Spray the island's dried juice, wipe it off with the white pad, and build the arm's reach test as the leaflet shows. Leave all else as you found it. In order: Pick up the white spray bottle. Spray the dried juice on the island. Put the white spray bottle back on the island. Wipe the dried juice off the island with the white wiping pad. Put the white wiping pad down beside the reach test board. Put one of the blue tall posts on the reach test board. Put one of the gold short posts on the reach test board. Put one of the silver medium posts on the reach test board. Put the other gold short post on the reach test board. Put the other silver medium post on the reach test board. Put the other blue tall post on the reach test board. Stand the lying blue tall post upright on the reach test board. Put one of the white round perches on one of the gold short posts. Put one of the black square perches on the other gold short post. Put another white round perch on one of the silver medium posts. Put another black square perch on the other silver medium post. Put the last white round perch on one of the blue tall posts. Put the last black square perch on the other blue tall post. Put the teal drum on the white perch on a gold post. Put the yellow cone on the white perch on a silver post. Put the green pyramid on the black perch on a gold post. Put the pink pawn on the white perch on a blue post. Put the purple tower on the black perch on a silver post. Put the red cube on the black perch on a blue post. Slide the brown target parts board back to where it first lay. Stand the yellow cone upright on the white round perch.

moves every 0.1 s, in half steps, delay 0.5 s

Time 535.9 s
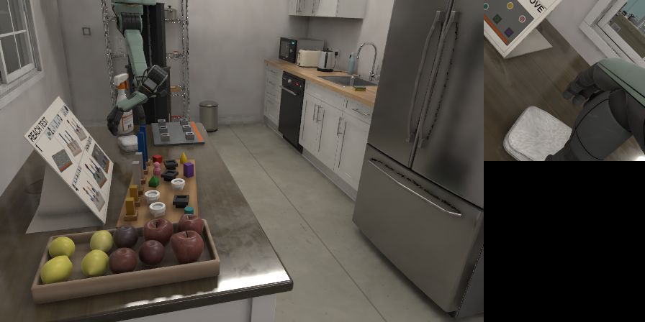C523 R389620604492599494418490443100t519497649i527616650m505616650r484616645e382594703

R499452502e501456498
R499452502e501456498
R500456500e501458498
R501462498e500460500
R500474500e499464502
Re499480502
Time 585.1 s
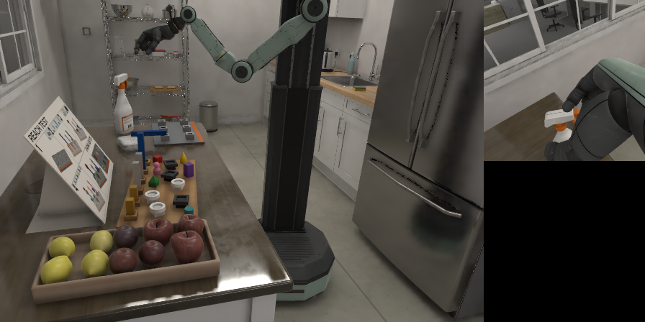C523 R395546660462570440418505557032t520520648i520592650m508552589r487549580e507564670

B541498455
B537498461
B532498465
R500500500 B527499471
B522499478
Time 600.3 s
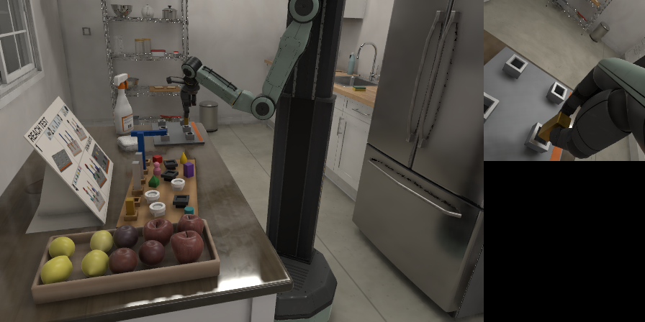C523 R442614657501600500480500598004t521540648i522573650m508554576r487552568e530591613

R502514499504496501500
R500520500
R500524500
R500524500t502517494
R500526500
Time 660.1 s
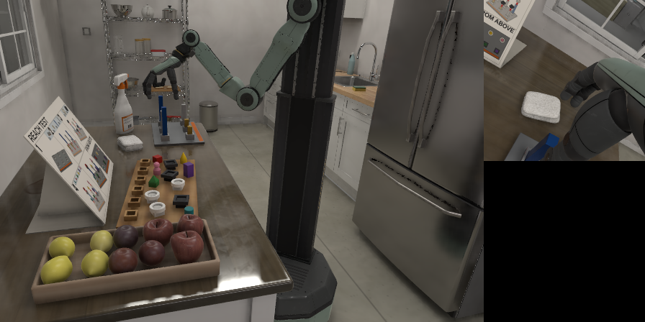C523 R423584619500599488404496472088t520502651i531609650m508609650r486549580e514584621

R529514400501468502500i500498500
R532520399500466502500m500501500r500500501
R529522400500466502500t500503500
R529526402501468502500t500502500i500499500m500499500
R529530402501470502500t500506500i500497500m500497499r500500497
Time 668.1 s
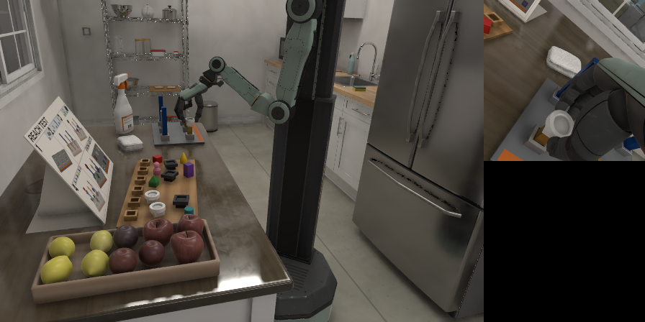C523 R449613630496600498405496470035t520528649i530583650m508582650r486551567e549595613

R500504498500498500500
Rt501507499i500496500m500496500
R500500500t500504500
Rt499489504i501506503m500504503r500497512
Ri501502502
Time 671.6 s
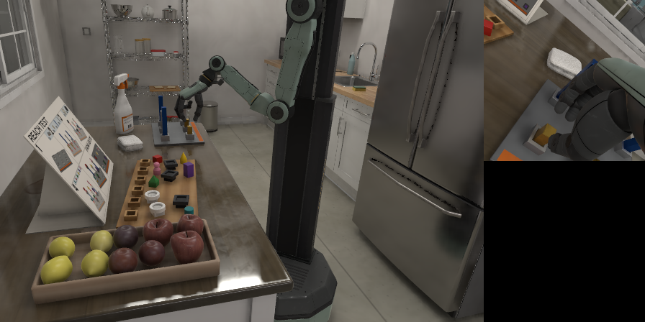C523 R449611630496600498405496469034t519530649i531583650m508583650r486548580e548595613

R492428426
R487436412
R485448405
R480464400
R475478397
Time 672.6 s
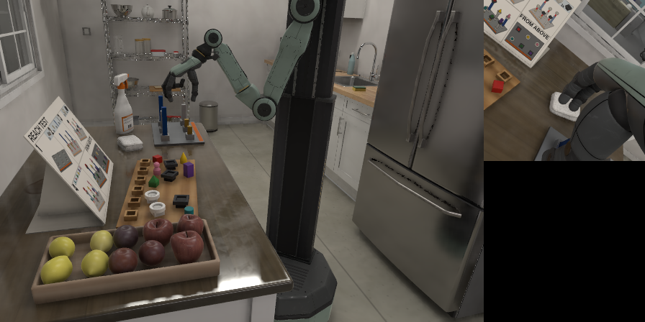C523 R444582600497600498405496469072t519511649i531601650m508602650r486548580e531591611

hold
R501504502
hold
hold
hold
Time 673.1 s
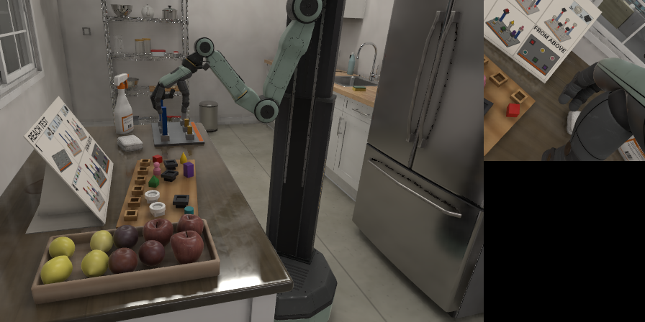C523 R439590581497600498405497469072t519511649i531601650m508602650r486548580e530591604

R495478511
R488458524
R476452547
R467454574
R467462591500502498500
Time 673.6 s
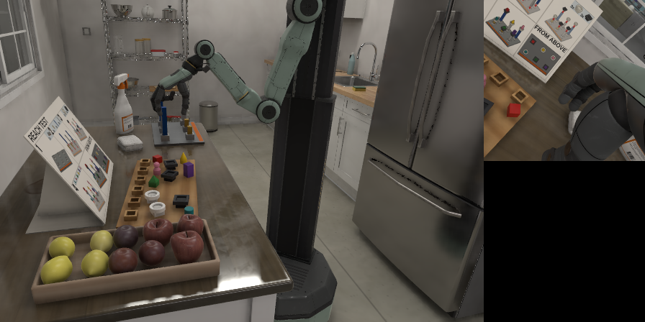C523 R438591581496600498405496469072t519511649i531601650m508602650r486548580e532592604

R469472597499504498500
R473480600499506498500
R477486601499506496500
R478490602499508496500
R482492605499510496500
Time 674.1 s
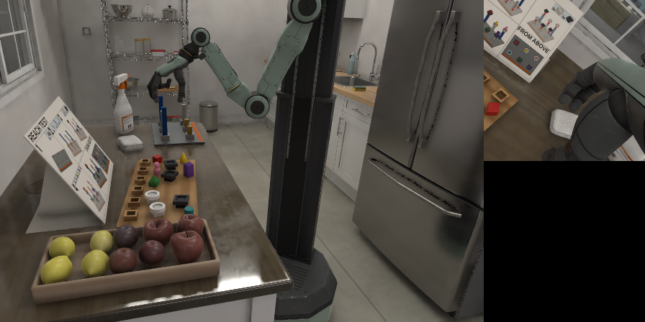C523 R433580594496600498405496469072t519511649i531601650m508602650r486548580e522588607

R488496604499512496500
R494498606499514496500
R498500605500514494500
R502502606498516493500
R507504605498518493500
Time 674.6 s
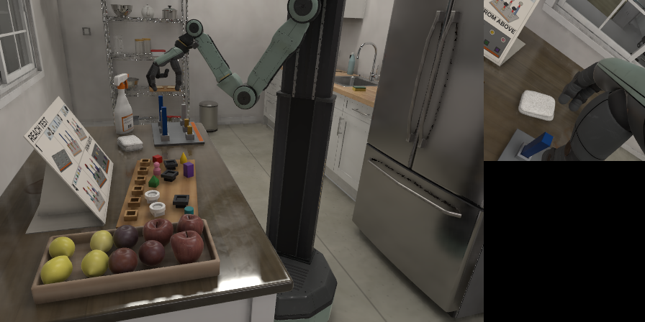C523 R426576623500600495403499475072t519511649i531601650m508602650r486548580e511582620

R511506604498520491500
R515508603499522489500
R519508604497522489500
R524510603497524489500
R528512602497526489500
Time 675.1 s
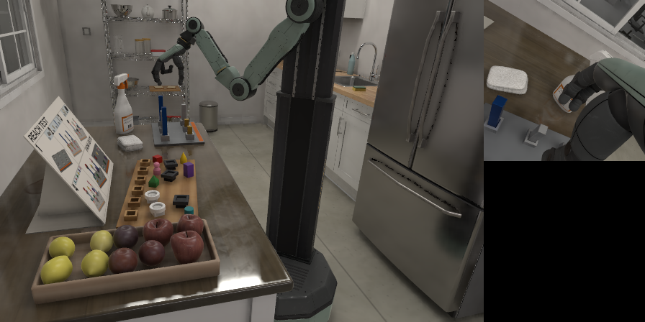C523 R426576653505600492401504489072t519511649i531601650m508602650r486548580e508577634

R533514599495528486500
R537516598495530486500
R542516597497530487500
R544518594496530484500
R547520590496532484500
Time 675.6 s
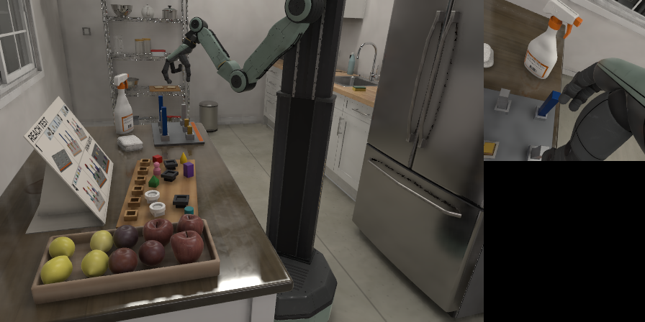C523 R431579682513598486402515510072t519511649i531601650m508602650r486548580e507571648

R550520587496532484500
R552522581495532486500
R553522577495530486500
R556526574496530484500
R558526572496532484500
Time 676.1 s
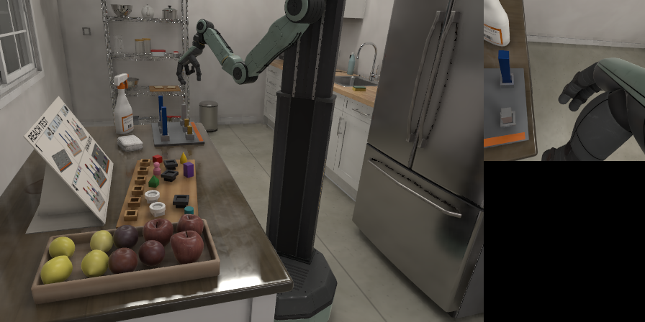C523 R443583708521594474412530536072t519511649i531601650m508602650r486548580e510564661

R561530569496532484500
R561536567496530484500
R558540558497526487500
R535528532500516492500
R510510509
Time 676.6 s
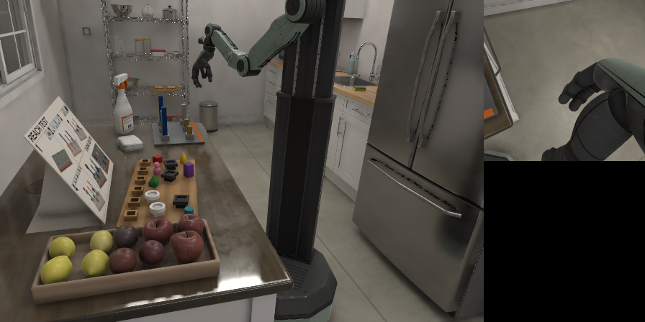C523 R459590730525588460432545557072t519511649i531601650m508602650r486548580e514558672

hold
R499500498502500500500
hold
hold
R500498500 B500500496
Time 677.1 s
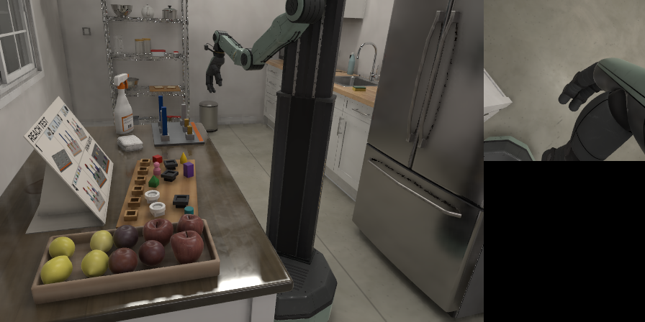C523 R472598744524584451452554569072t519511649i531601650m508602650r486548580e519552680

B500500490
B500500482
B500500474
B500500467
R504500503 B500500462
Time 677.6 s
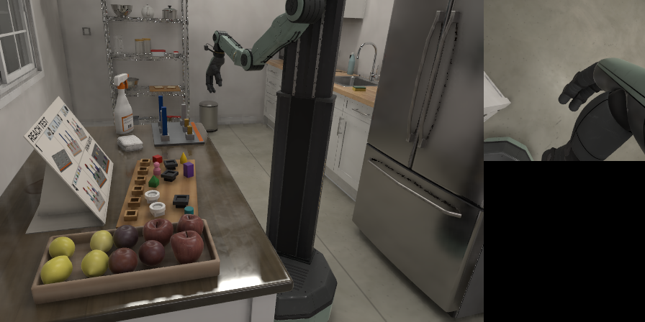C523 R472598744524584452452554569072t519511649i531601650m508602650r486548580e519552680

B500500456
B500500451
B500500446
B500500442
B500500439
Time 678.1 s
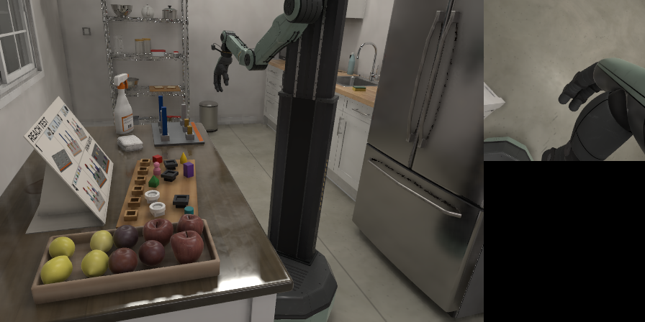C523 R484598752520584450458554573072t519511649i531601650m508602650r486548580e523552684

B500500437
B499500435
B499500434
R502500500 B500500433
B500500435
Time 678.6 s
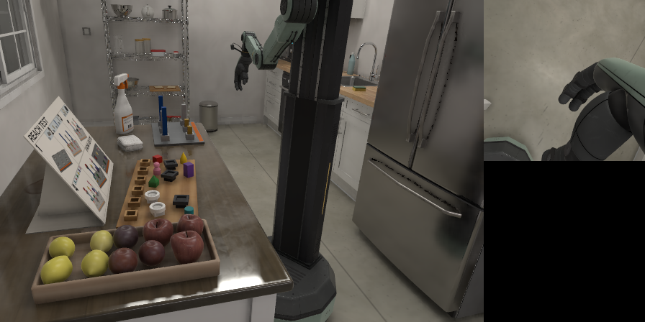C523 R512598767509584447474554580072t519511649i531601650m508602650r486548580e536552692

B500500437
B500500439
B500500442
B500500447
B499500451
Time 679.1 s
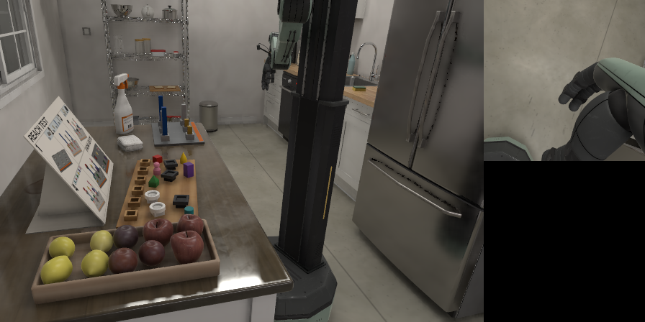C523 R550598777495584446496554584072t519511649i531601650m508602650r486548580e554552698

B499500456
B500500462
R497500499 B500500469
B500500476
B500500483
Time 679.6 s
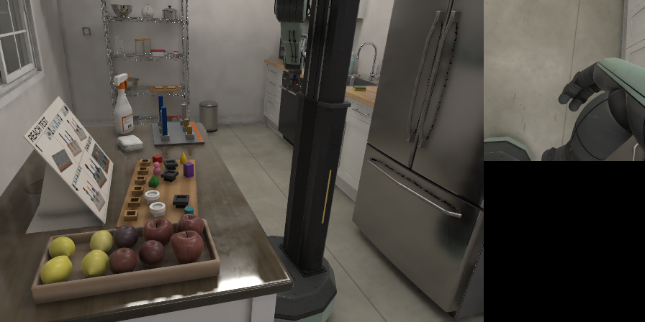C523 R584598777483584449514554583072t519511649i531601650m508602650r486548580e571552699

R498498501 B500500490
hold
hold
R499500498
hold
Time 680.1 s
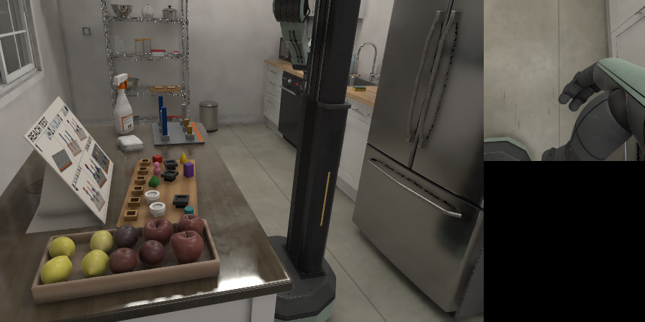C523 R603598774477584451525554581072t519511649i531601650m508602650r486548580e581552698

hold
hold
E504500
E522499
E551499
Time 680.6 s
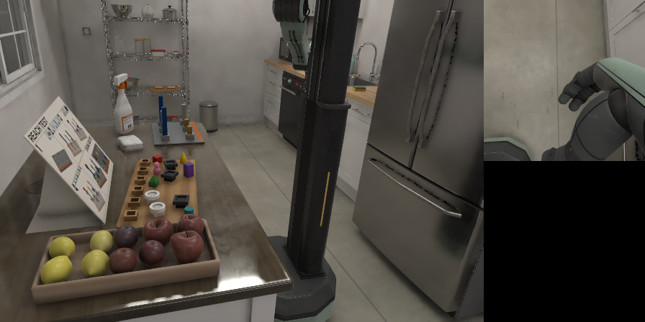C523 R604598774476584452526554580072t519511649i531601650m508602650r486548580e582552698

E584498
E612498
E630497
E634497
E623498
E600498
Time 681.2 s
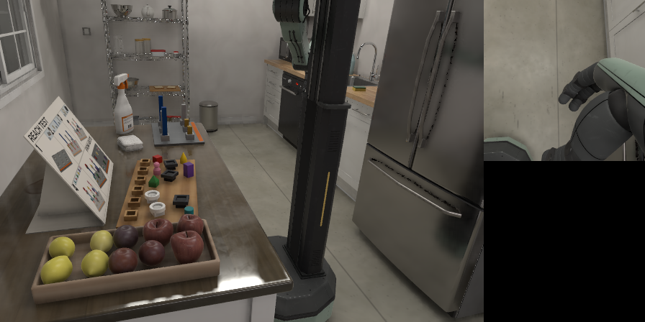C523 R604598774476584452526554580072t519511649i531601650m508602650r486548580e582552698

E566499
hold
hold
hold
hold
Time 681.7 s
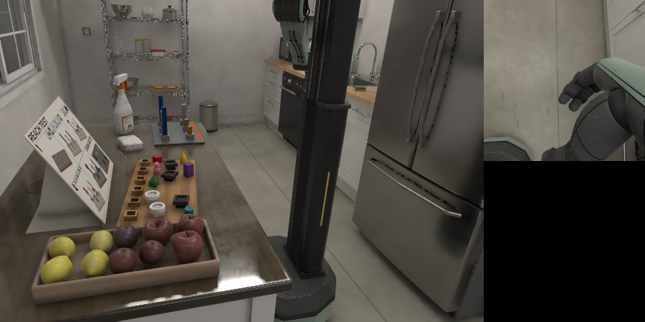C523 R604598774476584452526554580072t519511649i531601650m508602650r486548580e582552698

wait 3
Rt500499500i499502500m500498500
Rt500494501i497508501m499484495
Rt500485501i493514501m498465476
Rt501483500i491519499m499459456
Rt501484498i493511499m501471454
Rt500491498i495508498m501487471
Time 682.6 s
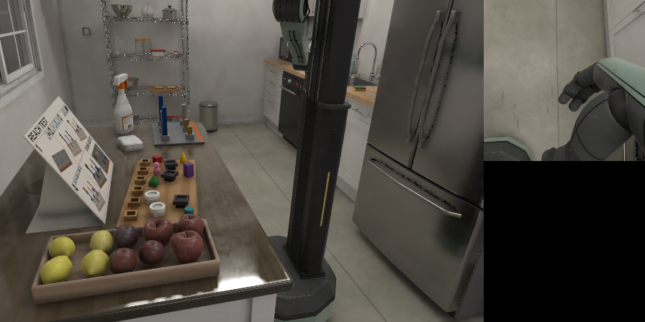C523 R604598774476584452526554580072t519511649i531602650m508602650r486548580e582552698

Ri498503499
Rm500499493
Rm500500494
R500504500
R500514500e500514500
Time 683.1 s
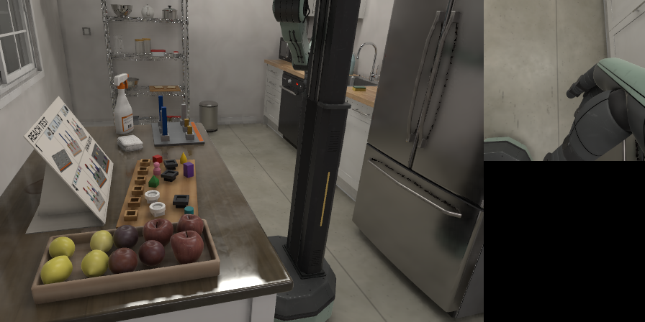C523 R604598774476584452526554580079t520490648i521623649m507555601r486548580e582552698

R500526500e500530500
R501538498e500540500
R500546500e501542498
R500550500e499542497
R498544499e498540499
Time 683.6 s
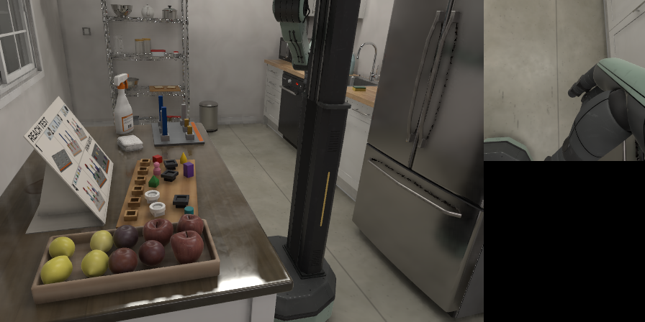C523 R604599774476584452526554580083t519487648i520625648m507553590r486548580e582552698

R498540499e500540500
R500538500e500540500
R501538498e500540500
R501538498e500540500
R500538500e500540500
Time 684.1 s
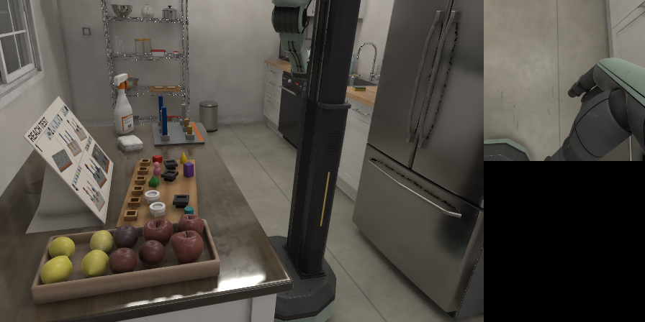C523 R604611774476584452526554580083t519487648i520625648m507553590r486548580e582562698

R500540500e500540500
R500538500e500538500
R500538500e500538500
R500536500e500538500
R501530498e500538500
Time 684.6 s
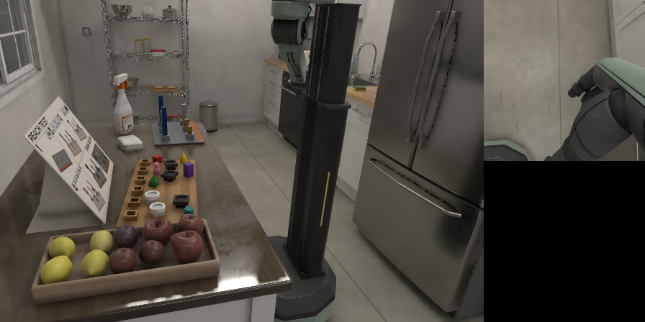C523 R604622773476584451526554580083t519487648i520625648m507553590r486548580e582574698

R500518500e501530503
R500506500
hold
hold
hold
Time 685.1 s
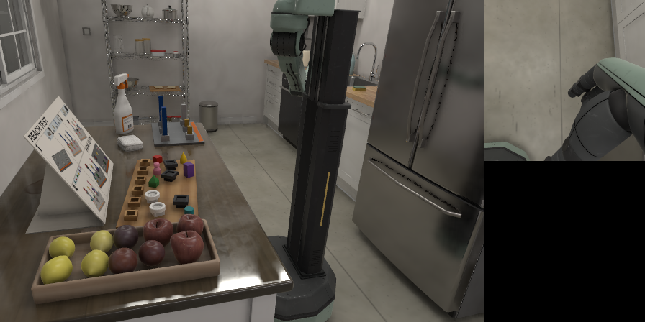C523 R604633774476584451526554580083t519487648i520625648m507553590r486548580e582585698

hold
R480518498496502499500t500506501i500498501
R458534495494506498500t500510501i500494502
R440548491492508498500t500512501i500491502
R428558487490508497500t500511500i500491501
R426562482489510496500t500510500i500490500
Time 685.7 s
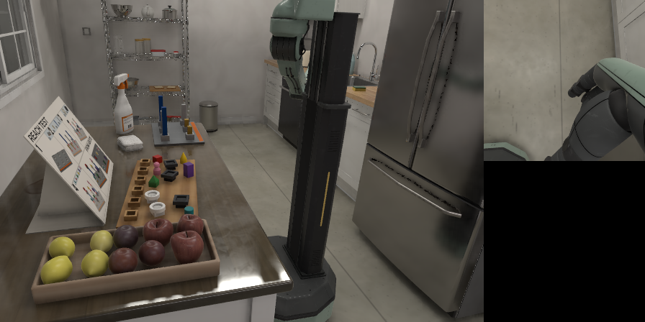C523 R604634774476584452526554580083t519487648i520625648m507553590r486548580e582588698

R427562479489510494500t500510500i500491499
R426562474490510493500t500511500i500491499
R425560472490510493500t500510500i500491500
R428560470490508493500t500503500
R431562467492508491500t500502500i500494500
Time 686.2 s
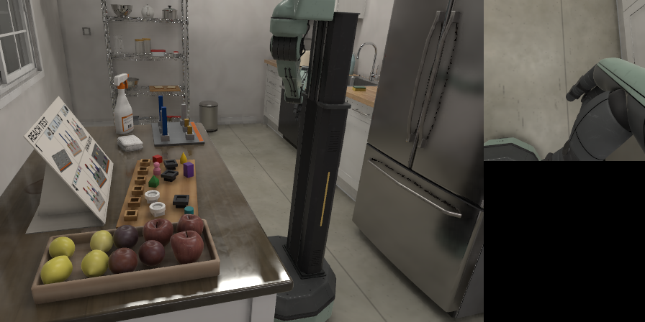C523 R591644772475582448531558576064t520501649i520615651m507553590r486548580e574594696

R431562461492510491500t500502500i500495500
R432560455490510491500t500502500i500498500
R436560452493508489500t500508499i500492499m500500498r500500498
R438558451494508487500t500500499i500499500m501500500r500500501
R441558447494508487500t500499500m500500501r500500501
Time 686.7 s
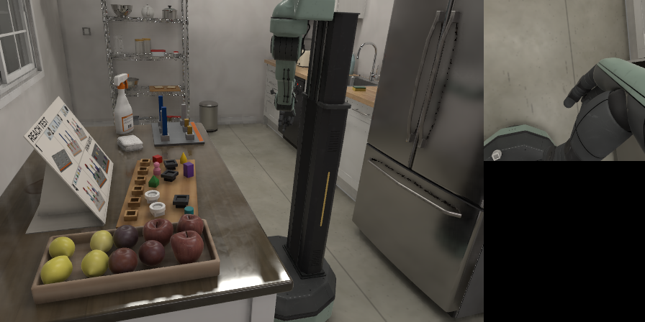C523 R571661764475578442542563566042t520515649i520600650m507553590r486548580e562603691

R444558444494508486500m500500501r500500501
R446558439497508484500
R449558435497508484500
R455556431497508484500
R459554430499506483500
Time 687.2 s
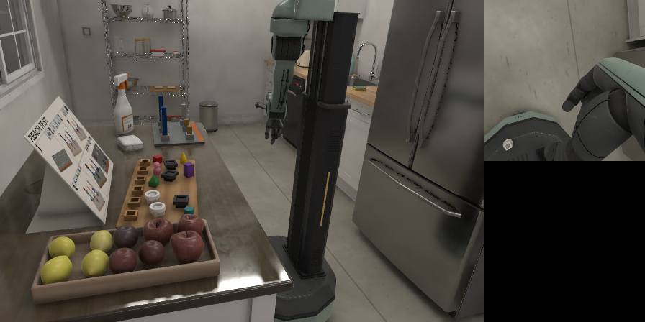C523 R552678752478576438554562557033t520520648i520593650m508553588r486548579e551612682

R463554425502506482500
R469554421502506482500
R476552419502506480500
R481552416505506478500
R486550413507504479500
